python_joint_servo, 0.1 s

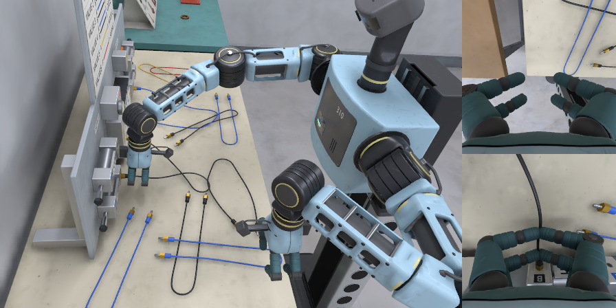R joints 85 9 -103 49 94 -74 -48, 600 -87 39, 6 0 -100, 4 100 0, 0, tips 19 -5 108, 19 6 108, -19 5 108, -19 -5 107. L joints 127 91 -113 139 -80 99 -41, 310 306 193, 0 0 -100, 0 -100 0, 36, tips 19 26 111, 19 -26 110, -19 -26 110, -19 26 110. Torso joints 685. Base. Camera 523 717 842, -17 -74 -65, -99 13 11
right.servo_j([1.490, 0.165, -1.799, 0.852, 1.637, -1.296, -0.837])
right.gripper.move(0.000)
right.move_thumb(0.019, -0.005, 0.108)
right.move_index(0.019, 0.006, 0.108)
right.move_middle(-0.019, 0.005, 0.108)
right.move_ring(-0.019, -0.005, 0.107)
left.servo_j([2.221, 1.588, -1.980, 2.422, -1.398, 1.736, -0.720])
left.gripper.move(0.036)
left.move_thumb(0.019, 0.026, 0.111)
left.move_index(0.019, -0.026, 0.110)
left.move_middle(-0.019, -0.026, 0.110)
left.move_ring(-0.019, 0.026, 0.110)
torso.move(0.685)
base.move(0.000, 0.000, 0.000)

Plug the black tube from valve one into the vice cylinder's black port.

right.servo_j([1.497, 0.189, -1.797, 0.898, 1.632, -1.299, -0.814])
right.move_thumb(0.019, 0.008, 0.096)
right.move_index(0.019, -0.014, 0.088)
right.move_middle(-0.019, -0.014, 0.088)
right.move_ring(-0.019, 0.014, 0.089)
left.servo_j([2.219, 1.585, -1.982, 2.418, -1.399, 1.734, -0.721])
left.move_thumb(0.019, 0.026, 0.110)
